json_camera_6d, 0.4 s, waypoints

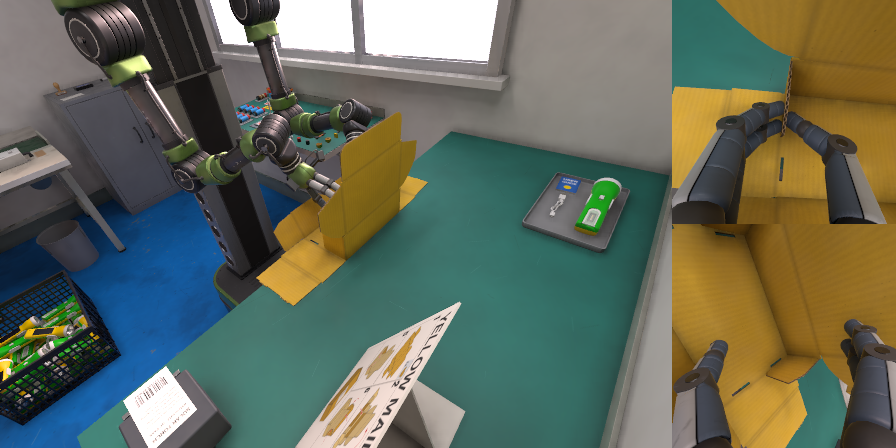R -1 -50 847, 75 65 10, 27 -16 -95, 126, tips 0 -73 145, 12 73 147, -12 72 147. L 139 -105 953, 57 81 11, -66 54 -53, 0, tips 0 8 144, 12 -6 147, -12 -7 146. Base. Camera 602, -12 -77 -63
{"right": {"position": [-0.001, -0.050, 0.847], "rotation": [0.600, -0.743, 0.297, 0.267, -0.163, -0.950], "gripper": 0.126, "thumb": [0.000, -0.073, 0.145], "index": [0.012, 0.073, 0.147], "middle": [-0.012, 0.072, 0.147]}, "left": {"position": [0.139, -0.105, 0.953], "rotation": [0.491, -0.229, -0.840, -0.656, 0.537, -0.530], "gripper": 0.000, "thumb": [0.000, 0.008, 0.144], "index": [0.012, -0.006, 0.147], "middle": [-0.012, -0.007, 0.146]}, "base": [0.000, 0.000, 0.000]}

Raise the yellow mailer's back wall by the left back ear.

{"right": {"position": [-0.014, -0.060, 0.842], "rotation": [0.247, -0.453, 0.857, 0.529, -0.678, -0.511], "gripper": 0.126, "thumb": [0.000, -0.073, 0.146], "index": [0.012, 0.073, 0.146], "middle": [-0.012, 0.072, 0.147]}, "left": {"position": [0.140, -0.102, 0.955], "rotation": [0.495, -0.221, -0.840, -0.658, 0.536, -0.529], "gripper": 0.000, "thumb": [0.000, -0.002, 0.139], "index": [0.012, 0.005, 0.142], "middle": [-0.012, 0.002, 0.141]}, "base": [0.000, 0.000, 0.000]}
